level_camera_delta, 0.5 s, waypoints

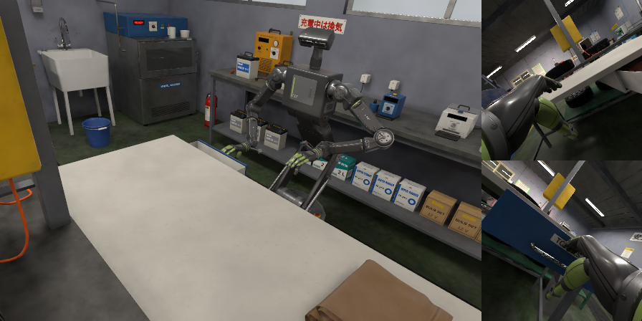R -8 858 1579, -54 63 -55, -45 -77 -45, 96, tips 15 -12 123, 21 106 124, 4 105 125, -13 107 121, -28 104 102. L 316 728 1301, -59 70 -42, 49 71 50, 96, tips 15 12 123, 21 -104 125, 4 -106 125, -12 -107 122, -28 -104 102. Base. Camera 1549, 4 47 88, 100 -8 0

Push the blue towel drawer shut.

R461501458502499499500t500500500i500501499m502511499r500500500l500500500 L500500499t500500500i500498499m500500500r500500500l500500500 B500500500
